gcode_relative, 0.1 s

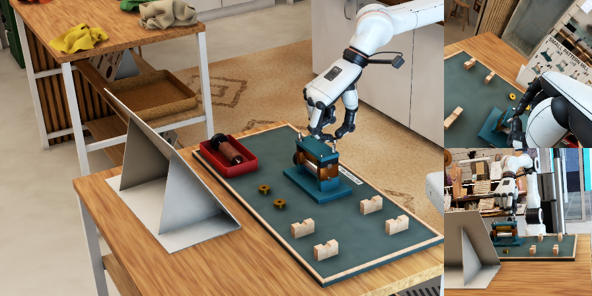R 538 154 156, 0 1 -100, 95 30 0, 0, tips 25 50 154, 26 80 157, 9 63 92, -14 60 82, -31 58 74. Camera 970 1722 994, -9 -88 -46, -99 14 -8

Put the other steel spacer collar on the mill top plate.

G91 G1 X0.3 Y0.0 Z-1.2 A0.0 B0.0 C0.0 S0.5
